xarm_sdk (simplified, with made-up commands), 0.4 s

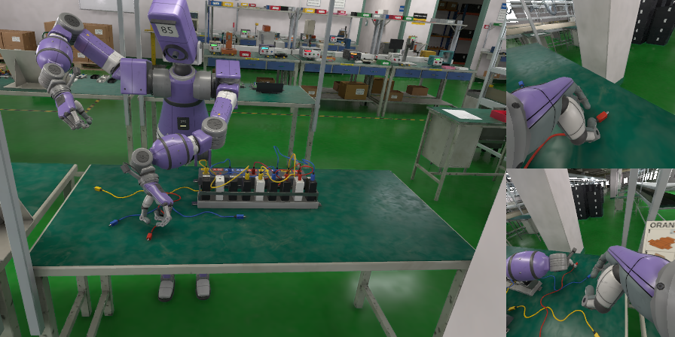R 406 -291 267, -5 63 -77, 100 3 -3, 9, tips 17 30 107, 18 64 108, 6 44 74, -10 40 66. L 653 -58 29, 44 -20 -88, -42 -91 0, 11, tips 17 -28 107, 18 -65 108, 7 -44 74, -10 -40 66. Base. Camera 1675 100 692, -91 13 -40, 11 99 7
right.set_servo_cartesian([406.2, -290.5, 267.3, -177.7, -39.2, 90.4])
right.set_gripper_position(79)
right.move_thumb(17.3, 29.9, 106.7)
right.move_index(18.0, 64.2, 108.0)
right.move_middle(6.4, 43.5, 74.2)
right.move_ring(-10.0, 40.4, 65.9)
left.set_servo_cartesian([652.7, -58.1, 28.6, 179.9, -28.8, -24.9])
left.set_gripper_position(98)
left.move_thumb(17.2, -28.3, 106.7)
left.move_index(17.7, -65.1, 107.9)
left.move_middle(6.6, -43.6, 74.2)
left.move_ring(-10.5, -40.3, 66.2)
base.move(0.0, 0.0, 0.0)

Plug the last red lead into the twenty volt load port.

right.set_servo_cartesian([406.2, -290.6, 267.1, -177.7, -39.2, 90.4])
right.move_thumb(17.8, 29.7, 106.8)
right.move_index(18.0, 63.9, 107.7)
right.move_middle(6.4, 43.2, 73.5)
right.move_ring(-10.1, 40.4, 65.8)
left.set_servo_cartesian([663.4, -61.4, 20.9, 180.0, -28.7, -25.0])
left.move_thumb(17.1, -28.2, 106.7)
left.move_middle(6.6, -43.7, 74.3)
left.move_ring(-10.5, -40.3, 66.3)
base.move(-0.2, 0.2, 0.0)
